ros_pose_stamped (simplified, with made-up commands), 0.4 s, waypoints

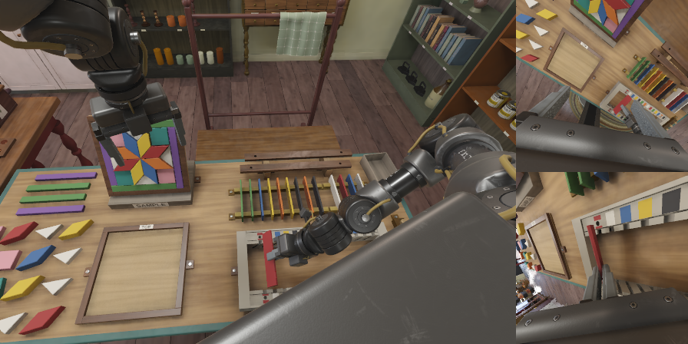R 321 -160 95, 27 49 -83, -28 -78 -55, 5. L 529 26 430, 0 0 -100, 0 -100 0, 110. Camera 141 4 803, 52 -30 -80, -46 -89 3
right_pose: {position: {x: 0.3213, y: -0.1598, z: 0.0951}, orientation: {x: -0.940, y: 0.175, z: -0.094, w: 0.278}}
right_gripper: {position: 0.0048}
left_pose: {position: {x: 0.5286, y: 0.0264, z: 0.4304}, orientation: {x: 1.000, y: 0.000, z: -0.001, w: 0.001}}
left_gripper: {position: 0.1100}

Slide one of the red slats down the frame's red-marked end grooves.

right_pose: {position: {x: 0.3175, y: -0.1516, z: 0.0858}, orientation: {x: -0.937, y: 0.175, z: -0.095, w: 0.287}}
right_gripper: {position: 0.0001}
left_pose: {position: {x: 0.5285, y: 0.0262, z: 0.4302}, orientation: {x: 1.000, y: 0.001, z: -0.002, w: 0.004}}
